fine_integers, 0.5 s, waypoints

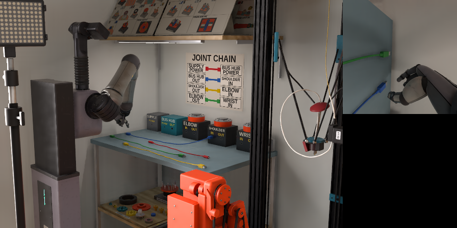R 436 195 922, 62 16 -77, -25 97 0, 18, tips 13 18 105, 13 61 105, 6 36 62, -8 34 55. Base. Camera -1001 -1725 1401, 67 72 -17, 73 -68 0
43620,19521,92201,-3033,24280,1092,1801,1272,1800,10477,1274,6090,10494,554,3633,6203,-838,3366,5513,0,0,0

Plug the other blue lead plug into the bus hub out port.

46794,20063,88002,-3045,24276,1087,1750,1281,1801,10482,1274,6095,10493,554,3638,6218,-842,3436,5474,12,5,4
